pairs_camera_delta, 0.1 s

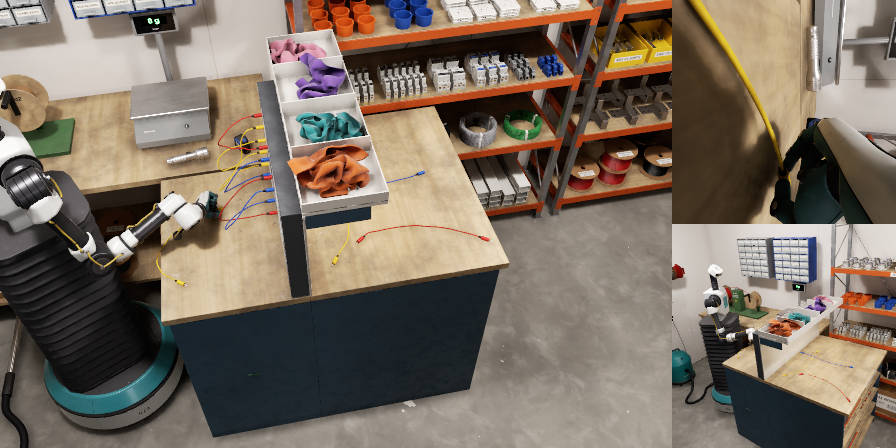R -426 -52 2348, 64 16 75, -48 -68 55, 1, tips 17 35 107, 18 58 109, 7 43 68, -10 40 60, -21 40 55. Base. Camera 1691, -3 -68 -73

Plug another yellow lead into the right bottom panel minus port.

position x=-7 y=+9 z=-51 rotation rx=-2.6 ry=+1.3 rz=+0.0 grip=-1 thumb thumb_x=+3 thumb_y=+18 thumb_z=-12 index index_x=+4 index_y=-18 index_z=-13 middle middle_x=+0 middle_y=+0 middle_z=-3 ring ring_x=+0 ring_y=+0 ring_z=-3 little little_x=+0 little_y=+0 little_z=-2 | base forward=+0 left=+0 turn_left=+0.0
